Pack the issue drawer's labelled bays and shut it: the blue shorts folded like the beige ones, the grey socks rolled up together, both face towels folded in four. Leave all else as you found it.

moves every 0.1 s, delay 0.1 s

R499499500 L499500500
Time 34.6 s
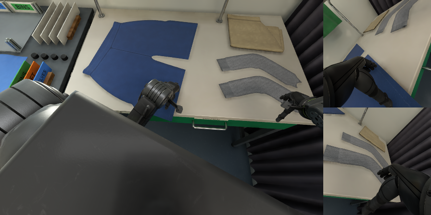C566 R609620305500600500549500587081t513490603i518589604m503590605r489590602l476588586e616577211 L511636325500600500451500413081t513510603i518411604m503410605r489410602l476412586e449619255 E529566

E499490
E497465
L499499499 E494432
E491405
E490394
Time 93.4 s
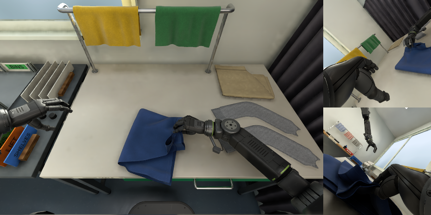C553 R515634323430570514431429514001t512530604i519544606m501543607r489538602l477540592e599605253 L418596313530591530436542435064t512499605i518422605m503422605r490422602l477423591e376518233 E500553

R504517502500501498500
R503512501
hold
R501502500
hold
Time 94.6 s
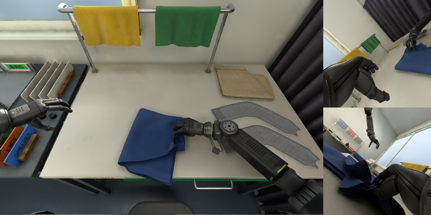C553 R517640323434574514428432515005t512531604i518548606m501548606r489545603l475549593e598605254 L418596313530591530436542435064t512499605i518422605m503422605r490422602l477423591e376517233 E500553

R503499498499500493500i499510499m502509499r501508499l501505499
R505499497498500491500t500497500i500503500m501504499l501504499
R507499496498501490500i500499500
R511499494497501489500
R515499493497502488500t500501500
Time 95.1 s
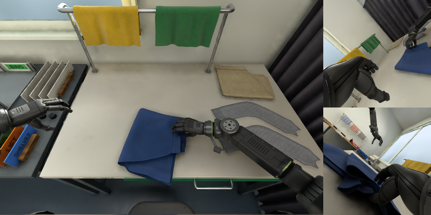C553 R518640323442581512421441516032t512517604i518562605m503561605r490560602l477562592e602601256 L418596313530591530436542435064t512499605i518422605m503422605r490422602l477423591e376517233 E500553

R518499492497502488500
R519499491498502489500
R520499491498502491500
R521498490498502493500
R522498490498502494500
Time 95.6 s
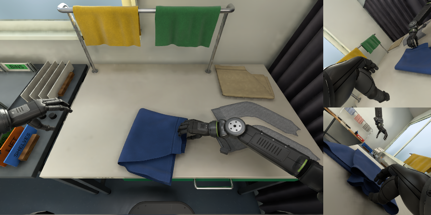C553 R525640320456589511413455521031t512518604i518561605m503561605r490561602l477563591e609593256 L418596313530591530436542435064t512499605i518422605m503422605r490422602l477423591e376517233 E500553

R523497490499502495500e516481492
R523496490499502496500e515481492
R521495491
R519491492500503499500
R516486494500504499500
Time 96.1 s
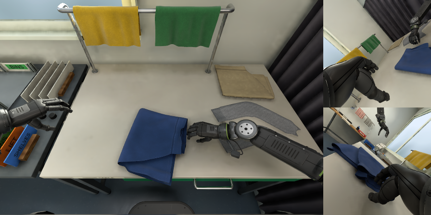C553 R535639316463592510411462524030t512518604i518561605m503561605r490561602l477563591e616586253 L418596313530591530436542435064t512499605i518422605m503422605r490422602l477423591e376518233 E500553

R514478495500505500500
R512474497500506500500
R509479498
hold
hold
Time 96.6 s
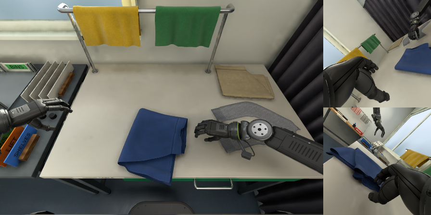C553 R540632314465593513413462530030t512518604i518561605m503561605r490561602l477563591e621578249 L418596314530591530436542435064t512499605i518422605m503422605r490422602l477423591e376518233 E500553

hold
hold
hold
B506493501
B516482501
B526471502
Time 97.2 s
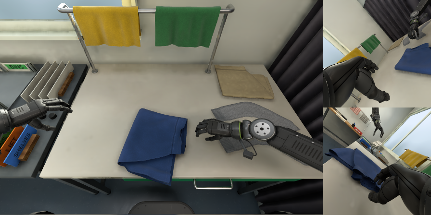C553 R541630315465593513413462531030t512518604i518561605m503561605r490561602l477563591e623577250 L419596314530590530437543435064t512499605i518422605m503422605r490422602l477423591e377518234 E500553

R505503503 B532464503
B534461503
B533463503
B527469502
B517480502
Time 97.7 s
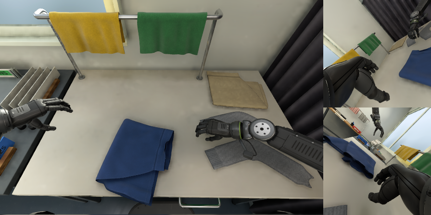C553 R540631314464592513413462531030t512518604i518561605m503561605r490561602l477563591e620577248 L418596313529591530436542435064t512499605i518422605m503422605r490422602l477423591e374518232 E500553

hold
hold
hold
hold
hold
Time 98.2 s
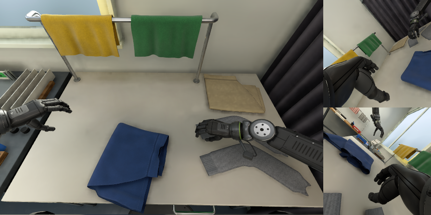C553 R541630314465593513413462531030t512518604i518561605m503561605r490561602l477563591e622577249 L418596313530590530437543435064t512499605i518422605m503422605r490422602l477423591e376517233 E500553

hold
hold
hold
hold
hold
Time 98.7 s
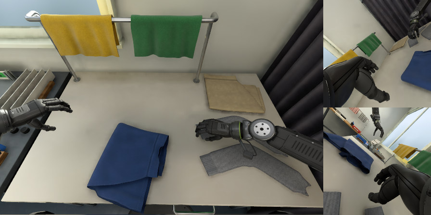C553 R541631314464593513413462531030t512518604i518561605m503561605r490561602l477563591e621577249 L418596313530591530436542435064t512499605i518422605m503422605r490422602l477423591e375518233 E500553

hold
hold
Re501496503
hold
R500497500501501501500t500496500i500504500m500504500r500504500l500504500e503491505 L502499500501500499500t500504500i500496500m500496500r500496500l500497499
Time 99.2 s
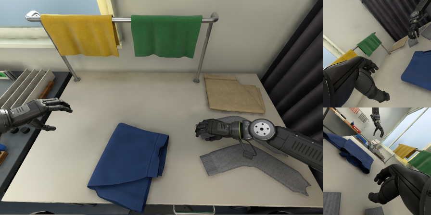C553 R541631314464593513413462531030t512518604i518561605m503561605r490561602l477563591e622577249 L418596314530591530436542435064t512499605i518422605m503422605r490422602l477423591e376518233 E500553

R501492504503504505500t500490500i500509500m500510500r500510500l500509500e503492500 L508497503504498497500t500509499i500492500m500491500r500491500l500493497
R501485509505508509500t500485500i500514500m500514500r500513501l500513499 L514494506507495494500i500494500
R501481512506511512500t500483500i500516500m500517500r500516500l500514497 L519492509509494492500i500496500
R500479513507512513500t500484500i500516500m500517500r500517500l500513496 L520492511510493491500
R500479514508512514500t500488499i500510500 L522492512510493491500
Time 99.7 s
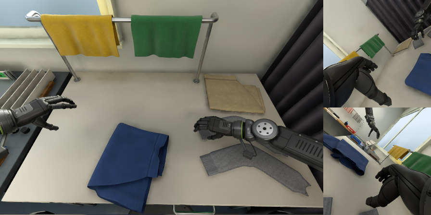C553 R541627317458589520418454535059t512504605i518576605m503575605r490575603l477577590e623574248 L422594316533587537442550436080t512507604i518414605m503414605r490413602l477416588e374523230 E500553

R500479515508512514500t500494499i500505499 L522493513510494491500
R500480516509512513500i500501500l500502499 L523493513511494491500
R500481517509512513500 L523494514511494491500
R499482517509512513500 L523494515511494492500
R499482517509512512500e484531486 L522495516512494492500
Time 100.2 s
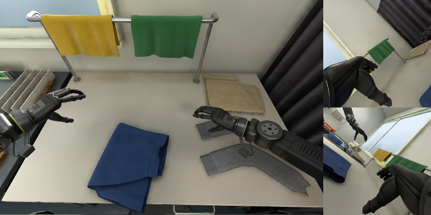C553 R540618324447576537436435541081t512492604i518587605m503587605r490587602l477586587e621581242 L431591322540575553455566439081t512508604i518415606m503413605r490413602l477416588e371539229 E500553

R499483518509512512500e481532488 L521496517512494492500
R498483518509511512500 L520497518512493493500
R498484519510511512500 L519497519512493493500
R498484519510511512500 L519498519513493494500
R498485519510511512500 L519499519513493494500
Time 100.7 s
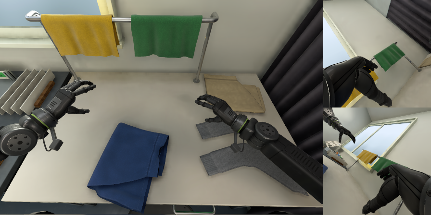C553 R539610333442561555455421541081t512492604i518586605m503587605r490587602l477586587e612594237 L440589330542561567469580448081t512508604i518415606m503413605r490413602l477416588e370549239 E500553

R498485519510511511500 L520500520513493494500
R497486520512511511500 L520501521514493493500
R496486520513512510500 L520501522516493494500
R495486520515512510500 L520502523517493494500
R495486521516513510500 L521501523518492494500
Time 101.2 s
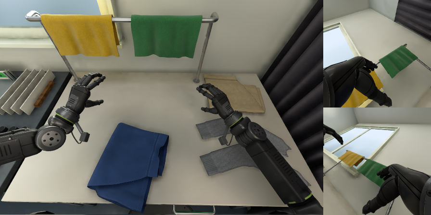C553 R538603342444542572474409533081t512492604i518586605m503587605r490587602l477586587e595610235 L448588340540542581481591463081t512508604i518415606m503413605r490413602l477416588e373560253 E500553

R494487521518514510500e424530507 L521501524519492493500
R493487521518515509500 L521502525520492493500
R493488522519515509500 L522502526520492493500
R493488523518515508500 L522502526519492493500
R493489525518515508500e434502528 L522501527518492494500e540537530
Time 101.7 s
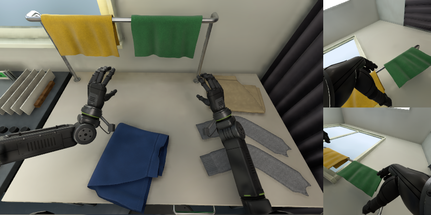C553 R536597351456515589492401512081t512492604i518586605m503587605r490587602l477586587e565622238 L457589351533514593493599487081t512508604i518415606m503413605r490413602l477416588e384575269 E500553

R493489526517514507500e447496532 L522502528517492494500e542538525
R493490527516513506500e460493536 L522501529516493495500e546539521
R494490528515512506500e470490538 L522501530515493495500e548537518
R493491530513510505500e480488540 L521501531513494496500e550533516
R494491531511509504500e488486542 L521500533510495496500e552528515
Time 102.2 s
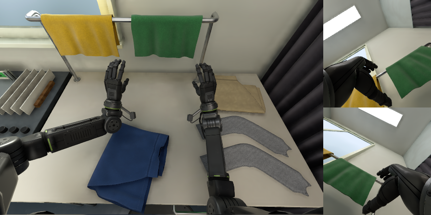C553 R534592363474488596501401488081t512492604i518586605m503587605r490587602l477586587e544621251 L465588363523488596501599512081t512508604i518415606m503413605r490413602l477416588e402590279 E500553

R494492533508507503500e496484542 L520500534507496498500e552522515
R495493535505505502500e501482543 L519500536505497498500e551516515
R496494538e504479545 L516499538e550509517
R497495542e504474548 L512499542e548499522
R498496547500501500500e504465555 L507498548
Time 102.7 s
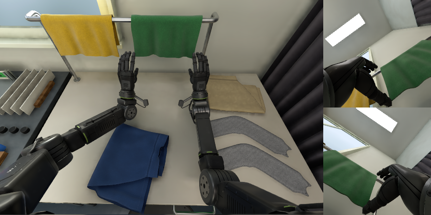C553 R531589377483476596504403476081t512492604i518586605m503587605r490587602l477586587e541615269 L473588378517475595504597524081t512508604i518415606m503413605r490413602l477416588e423599285 E500553

R499497547 L503497548
R499497533 L501496534
R500498517 L500496517
hold
hold
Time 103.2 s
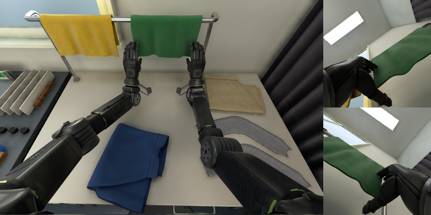C553 R531588393484475596504403475081t512492604i518586605m503587605r490587602l477586587e542601286 L475588393517475595504597524081t512508604i518415606m503413605r490413602l477416588e439593294 E500553

hold
hold
hold
hold
L499498498
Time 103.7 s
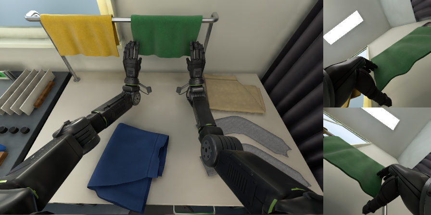C553 R531588394484476596504403476081t512492604i518586605m503587605r490587602l477586587e543601287 L475588394517476596504597524081t512508604i518415606m503413605r490413602l477416588e440593295 E500553

hold
hold
hold
hold
hold
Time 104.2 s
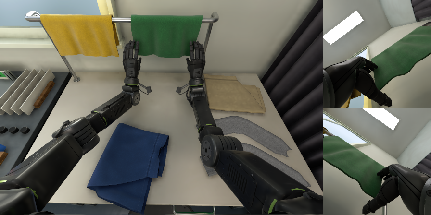C553 R531588394484476596504403476081t512492604i518586605m503587605r490587602l477586587e543601287 L474588394517476596504597524081t512508604i518415606m503413605r490413602l477416588e439593295 E500553

hold
hold
hold
hold
hold
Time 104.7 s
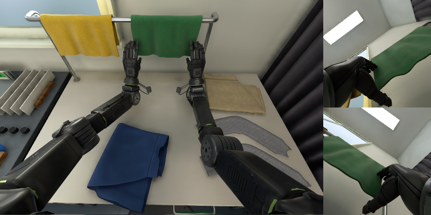C553 R531588394484476596504403476081t512492604i518586605m503587605r490587602l477586587e543601287 L474587394517476596504597524081t512508604i518415606m503413605r490413602l477416588e439593295 E500553

hold
hold
R500496500503500501500 L500496500503500500500
R500493501505500501500 L500493501505500499500
R501488501505500501500 L500488500505500499500
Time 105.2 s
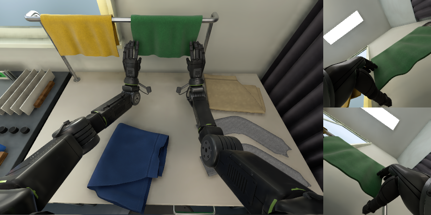C553 R531588394484475596504403475081t512492604i518586605m503587605r490587602l477586587e543601288 L474587394517475595505597524081t512508604i518415606m503413605r490413602l477416588e440593296 E500553

R501483499 L500483499
R500478498 L499477498
R499474496 L499474497
R500480497 L500479496
R501488497
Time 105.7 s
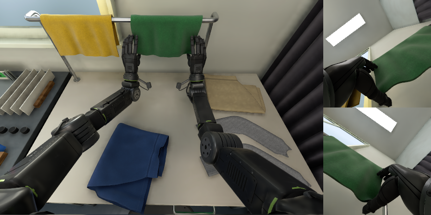C553 R531581394484471594505404471081t512492604i518586605m503587605r490587602l477586587e542600289 L474580395517471594505596528081t512508604i518415606m503413605r490413602l477416588e439591296 E500553

R501495498 L500495498
hold
hold
hold
hold
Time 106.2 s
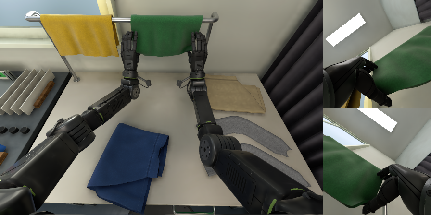C553 R531579394484471594505404471081t512492604i518586605m503587605r490587602l477586587e542601287 L474578394517471594505596528081t512508604i518415606m503413605r490413602l477416588e436591296 E500553

hold
R500498498
hold
hold
hold
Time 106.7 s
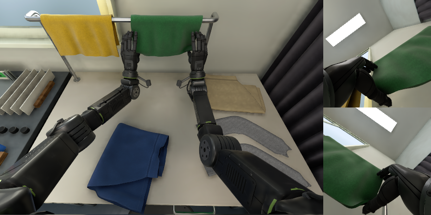C553 R531578394484471594505404471081t512492604i518586605m503587605r490587602l477586587e542601287 L474578394517471594505596528081t512508604i518415606m503413605r490413602l477416588e436591296 E500553

hold
R500502498t500508501i500496500m500494500r500496500l500496502 L500501498t500492501i500502500m500505500r500505500l500515504
R500504498 L501504498i500502500
R500506498i500496499m500495500r500496500 L501506499m500505500l500513503
R500506498t500504500i500496500m500495500r500496500 L501506499t500495500m500505500r500505500l500508501
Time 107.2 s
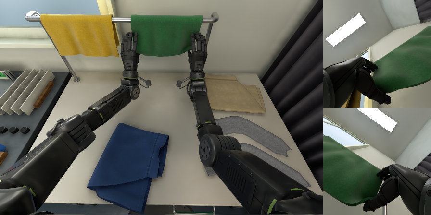C553 R531579394484471594505404471072t512498605i518582606m503582605r490584602l477583588e542601287 L474578394517471594505596528072t512502604i518419607m503417605r490417602l476428591e437591296 E500553

R500505499t500503500i500495500m500495500r500496500 L500505499t500496500m500505500l500506500
R500504499t500503499i500494500m500495500r500496500 L500504499t500495500m500505500r500505500
R500503499t500504500i500495500m500495500r500496500 L500503499t500495500i500492498m500505500r500505500l500505500
R500503499t500505500i500495500m500495500r500495500 L500502499t500496500m500505500r500505500l500505500
R500503499t500506500i500494500m500495500r500495500 L500502499t500496500m500505500r500505500l500505500
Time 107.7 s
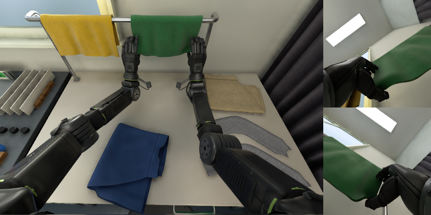C553 R530582394484471594505404471059t512504604i518575605m503575605r490578602l477583589e542600288 L474581395517471594505596528061t512495605i518419607m503424605r490424602l476437592e439591296 E500553

R500503500i500495500m500495500r500495500l500503499 L500502499t500496500m500505500r500505500l501505500
R501502500t500504500i500495500m500495500r500495500 L500503499t500496500m500505500r500505500l501505500
R501502499t500504500i500495500m500495500r500495500 L501503500t500496500m500505500r500505500l500505500
R500502499t500504500i500495500m500495500r500495500 L501503500t500496500m500505500r500505500l500505500
R500503499t500504500i500495500m500495500r500495500 L501502499t500496500m500505500r500505500l500505500
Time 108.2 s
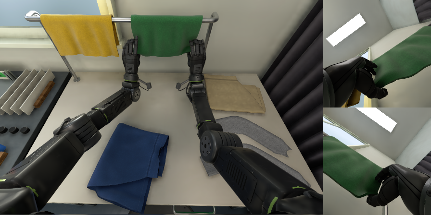C553 R530583395484471594505404471044t512510604i517567605m503567605r490570602l477584588e542599290 L474583395517471594505596528055t512490605i518413605m503432605r490432602l477446592e441591297 E500553

R500503499t500504500i500495500m500495500r500495500 L500502499t500496500m500505500r500505500l500505500
R500502499i500495500m500495500r500495500 L500503499t500496500m500505500r500505500l500505500
R500502499t500503500i500495500m500495500r500495500 L500503499t500496500m500505500r500505500l500505500
R500502499t500503500i500495500m500495500r500495500 L501503499t500496500m500505500r500505500l500505500
R500503499t500503500i500495500m500495500r500495500 L500502499t500496500m500505500r500505500l500505500
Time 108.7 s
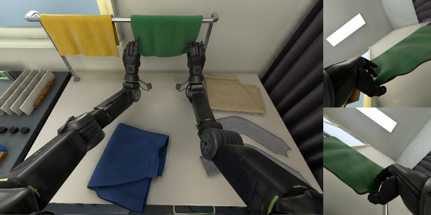C553 R530585395484471594505404471031t512516604i517559605m504559605r490562602l477584588e542598291 L475584396517471594505596529045t512484605i518413605m503440605r490440602l477454592e444590297 E500553

R500503499t500504500i500495500m500495500r500495500 L500502499t500496500m500505500r500505500l500505500
R501502499i500495500m500495500r500495500 L500502498t500496500m500506500r500505500
R501502499t500504500i500495500m500495500r500495500 L500503498t500495500m500506500r500505500
R501502499t500504500i500495500m500495500r500495500 L501502498t500495500m500506500r500505500
R500502499t500504500i500495500m500495500r500495500 L500502499t500495500m500506500r500505500
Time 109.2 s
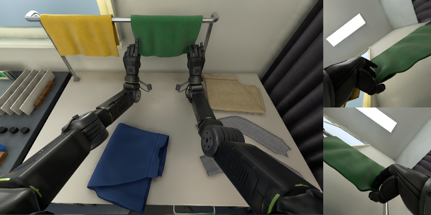C553 R530586395484471594505404471019t512520604i517551605m504552605r490554602l477584588e543596292 L475586396517471594505596529035t513478605i518413605m503448606r490447602l476460592e447590298 E500553

R500503499t500504500i500495500m500495500r500495500 L500502499t500495500m500506500r500505500
R499503499t500504500i500495500m500495500r500495500 L500502499t500495500m500506500r500506500
R500502499t500504500i500494500m500495500r500494500 Lt500495500m500506500r500506500
R499502498t500504500i500494499m500495500r500494500 L500501497t500495500m500506499r500506500e520492503
Rt500504500i500495499m500495500r500494500 L500500497t500495500m500505499r500506500e515494502
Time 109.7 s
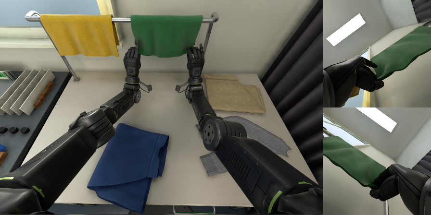C553 R530588396485471594505404471005t513526605i517544606m504544606r490546603l477584588e544592295 L475587397517471594505596529023t513470605i518413605m503457606r490456603l476460592e453588299 E500553

Rt500505500i500496499m500495500r500494500 Lt500494499e511496502
Rt500506500m500496499e500492506 Lt500492499
Rt500507499
Rt501515495i499492497m501494497l500499501 Lt500492499
Rt503527488i498486493m501491495 Lt500490496i500504501m501506497r499484500l499490501
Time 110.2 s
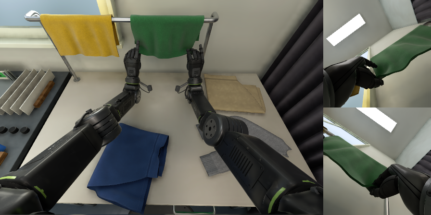C553 R530589396484471594505404471001t513528606i518541605m503540606r490539603l477584588e544590297 L475588397517471594505596529019t513467606i518413605m502459607r490462603l476460592e456586300 E500553

Rt504535481i497481489m501488493l500498501 Lt501478490i500511502m502509495r500482500l500482500
Ri497481490 Lt503469482i500517503m502512493
Rt504534482 Lt502471483i500516502m502513493
Lt500477485
Rl500499500 Lt498490493m501509495
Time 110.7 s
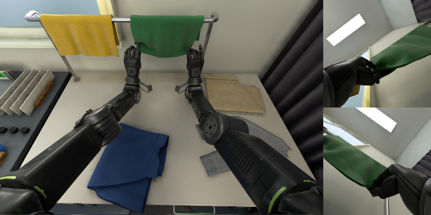C553 R530589396484471594505404471000t513530605i518541605m504540606r490538603l477582589e544589297 L475588397517471594505596528000t519446597i518429608m504462605r490444603l476443592e456586300 E500553

hold
Rl500501500
Rl500491503 L499498496
hold
hold
hold
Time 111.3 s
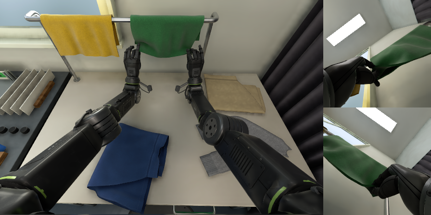C553 R530589396484471594505404471000t513530605i518540605m504540606r490538603l477574591e544590297 L475588397517471594505596529000t518443595i517429608m504467602r490444603l476442592e456586300 E500553

Rl500499500 Le493503499
hold
Rl500499500
R502499497 Le494503499
R506501495497501498500l500499500e488520483 L499498494498500500500
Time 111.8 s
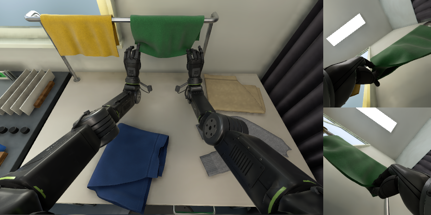C553 R530589396484471594505404471000t513530605i518541605m504540606r490538603l477571592e544590297 L475588396517471594505596528000t518443595i517429608m504467602r490444603l476442592e455587299 E500553

R502495488495500499500e478540464 L499496487496500501500
R500491481494500499500e477546454 L498495481494500501500
R497486474493500499500l500499500e484542452 L497493476492501502500
R498485472492500499500e492537454 L497492473491501502500
R499485471490500499500e499532456 L498493472490501503500
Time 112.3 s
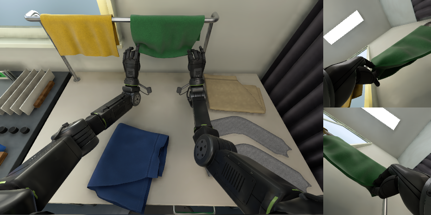C553 R531587392484478596503403478000t513530605i518541605m504540606r490538603l477570592e538603284 L474587392516477596505597522000t518443595i517429608m504467602r490444603l476442592e437595293 E500553

R499486471490500499500e505528459 L498493472490501503500e465516471
R499485471490500499500e511524462 L499493473490501503500e471514472
R499486471490500499500e515521466 L498493473490501502500e475513473
R499486471489500499500e519517469 L498493473490500502500e477510474
R499487472490500498500e521514472 L498493473490500502500
